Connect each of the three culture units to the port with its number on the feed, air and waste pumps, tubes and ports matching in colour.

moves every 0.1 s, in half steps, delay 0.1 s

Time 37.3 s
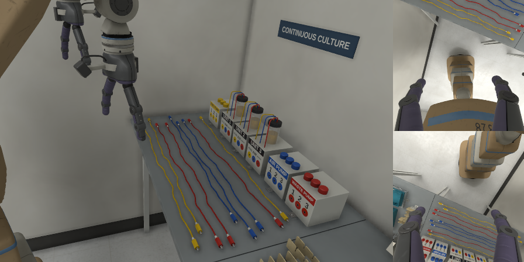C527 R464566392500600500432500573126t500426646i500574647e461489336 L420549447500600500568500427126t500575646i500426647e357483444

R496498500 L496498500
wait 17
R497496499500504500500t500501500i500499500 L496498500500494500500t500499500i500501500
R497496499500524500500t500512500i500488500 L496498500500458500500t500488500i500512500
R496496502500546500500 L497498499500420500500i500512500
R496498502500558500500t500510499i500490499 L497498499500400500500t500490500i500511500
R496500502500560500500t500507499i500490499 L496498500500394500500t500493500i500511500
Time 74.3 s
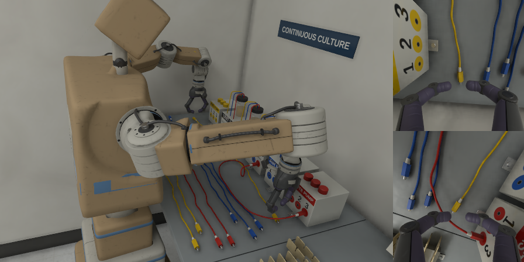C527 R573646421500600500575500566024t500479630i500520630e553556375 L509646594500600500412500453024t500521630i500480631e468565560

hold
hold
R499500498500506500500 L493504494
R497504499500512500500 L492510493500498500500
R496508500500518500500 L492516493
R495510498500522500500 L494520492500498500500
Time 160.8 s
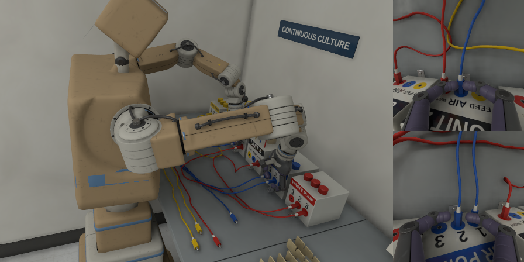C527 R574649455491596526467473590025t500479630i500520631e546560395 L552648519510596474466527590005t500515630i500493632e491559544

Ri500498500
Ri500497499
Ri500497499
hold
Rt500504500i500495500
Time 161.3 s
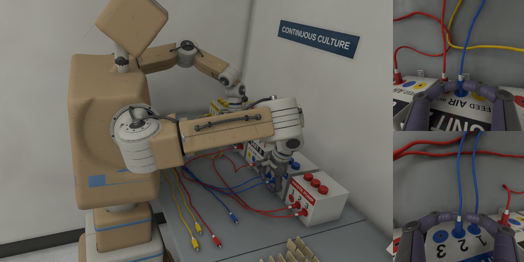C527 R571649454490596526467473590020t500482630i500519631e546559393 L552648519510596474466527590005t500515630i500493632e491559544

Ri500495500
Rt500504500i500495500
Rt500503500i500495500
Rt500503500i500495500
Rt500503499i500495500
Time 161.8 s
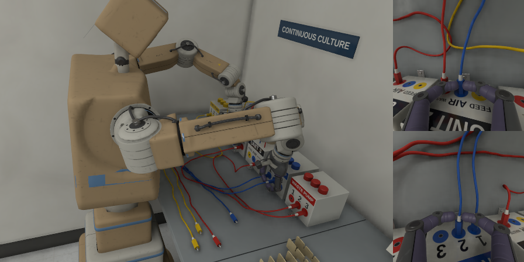C527 R571649454490596526467473590008t500487631i500512631e546559393 L552648519510596474466527590005t500515630i500493632e491559544

Rt500504500i500499500
Rt500504500i500501500
Rt500504500
Rt500503497i500491496
Rt500512490i500477484
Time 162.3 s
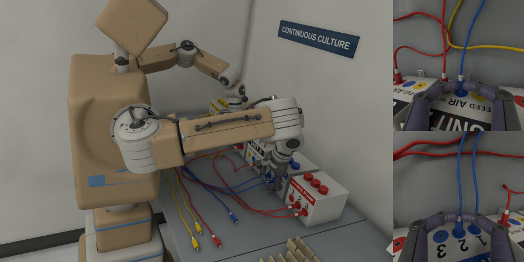C527 R571649454490596525467473590003t500492631i500512631e546559393 L552648519510596474466527590005t500515630i500493632e491559544

Rt500520482i500467471
Rt500522481i500467468
Ri500467469
R497498499t500521483i500468471
Rt500519485i500470475
Rt500517487i500473478
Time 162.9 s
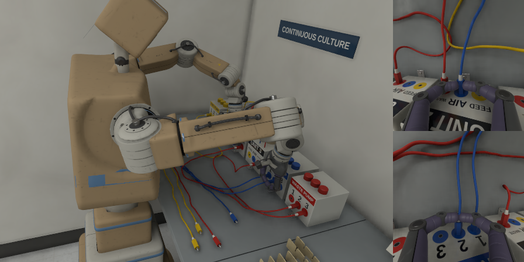C527 R571649454490596526467473590000t500493629i500507629e546559393 L552648519510596474466527590005t500515630i500493632e491559544

Rt500515489i500475481
R497494499t500513491i500478485
R497490499t500511493i500481488
R500490500t500509494i500484490
R503492501t500507496i500487493
R507494501t500505497i500491495
R510496502t500503498i500494497
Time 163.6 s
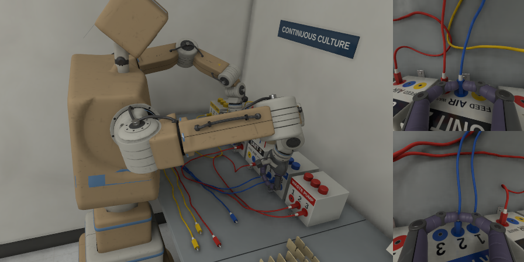C527 R571648454490596525467473590000t500492630i500507631e546559393 L552648519510596474466527590005t500515630i500493632e491559544

R511496504
R512496503t500504497i500493496
R510496502
R512496503t500506497i500491495
R515496504t500506496i500490494
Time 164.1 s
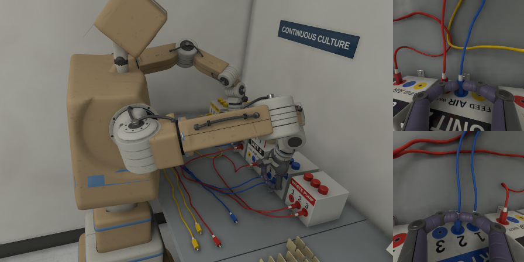C527 R572648454489596525467473590001t500491630i500508631e546559395 L552647518510596474466527590005t500515630i500493632e491559544

hold
Rt500507496i500489493
R515496504t500508495i500488492 L495498498
hold
Rt500509494i500486491
hold
Rt500510494i500485490
R504496500503500497500
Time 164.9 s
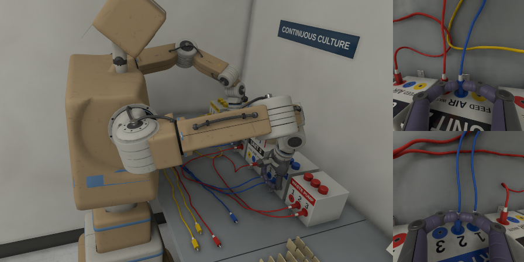C527 R572648454489596525467473590000t500491630i500508631e546560396 L551647518510596474466527590005t500515630i500493632e491559544

R494496496t500511493i500483489
R492496497e499492494
Rt500512492i500482487
Ri500481487
Ri500481486
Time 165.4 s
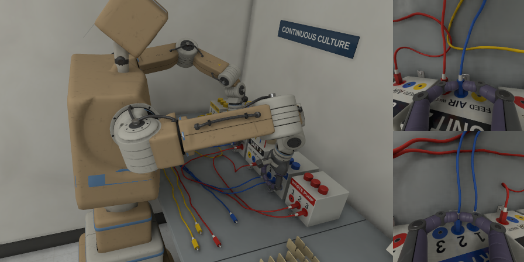C527 R572648454491596526466472590000t500491630i500508631e546558394 L551648518509596474466527590005t500515630i500493632e491559544

Rt500512491 Lt500481487i500529474
Rt500507494i500487490 Lt500493496i500512493
Rt500496498i500501497 Lt500501500i500499500
Rt500489500i500511499 Lt500503500i500497500
Rt500488502i500513500 Lt500505500i500495500
Rt500491501 Lt500511501i500485499
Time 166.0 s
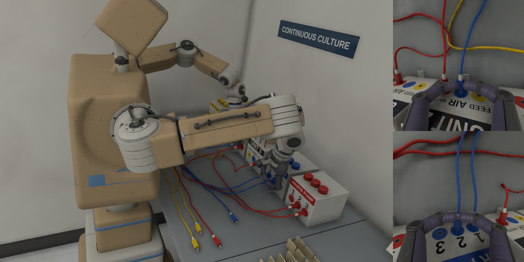C527 R571648454490596526466472590006t500487629i500510629e546558393 L551647518510596474466527590008t500517630i500492632e491559544

Rt500497500i500505501 Lt500506500i500488499
Lt500500499i500492499
Li500498499
hold
R497494497 L496494500
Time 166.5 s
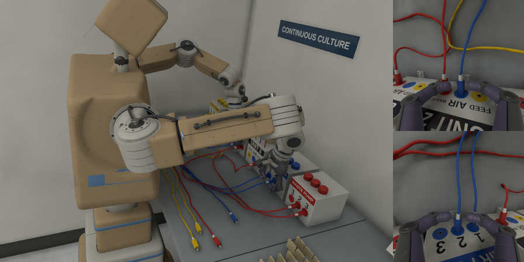C527 R571648454490596526466472590025t500479630i500520631e546558393 L551648518510596474466527590026t500522630i500479631e491559544

R496478491 L493484503t500499500
R496462486500502500500 L490470507
R491454480497512499500 L481454517502496499500
R489460476496522500500 L470450531503490501500
R487476477494532501500 L462464548503480503500
